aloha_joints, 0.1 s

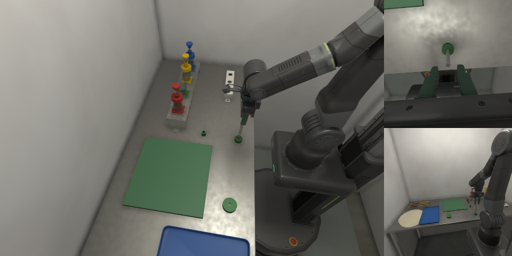R joints -5 8 118 0 54 4, 335 -44 154, 0 0 -100, 2 -100 0, 30. Torso joints 466. Base. Camera 433 556 824, 12 -61 -78, -99 -17 -2
[-0.080, 0.133, 2.065, -0.006, 0.942, 0.064, 0.27, 0.466, 0.000, 0.000, 0.000]

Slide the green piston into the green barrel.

[-0.080, 0.167, 2.087, -0.006, 0.885, 0.064, 0.27, 0.466, 0.000, 0.000, 0.000]
